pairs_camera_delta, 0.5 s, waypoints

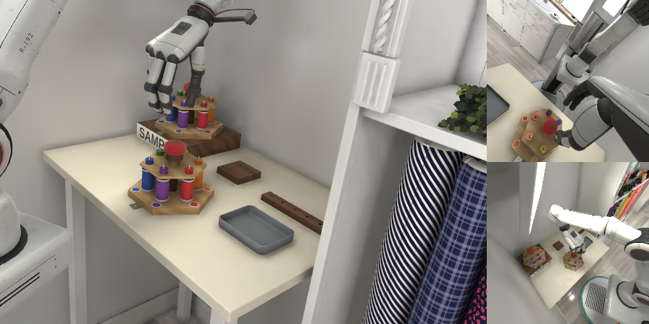R -150 -136 1101, -12 91 41, -59 27 -77, 65, tips 21 23 177, 34 110 178, 9 110 178, -14 57 94, -31 55 84. Camera 587, 12 -91 -41

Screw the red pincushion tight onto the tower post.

position x=+2 y=-16 z=-7 grip=-1 thumb thumb_x=-1 thumb_y=+0 thumb_z=+0 index index_x=+0 index_y=+0 index_z=+0 middle middle_x=+0 middle_y=+0 middle_z=-1 ring ring_x=+0 ring_y=+0 ring_z=-1 little little_x=+0 little_y=+0 little_z=+0
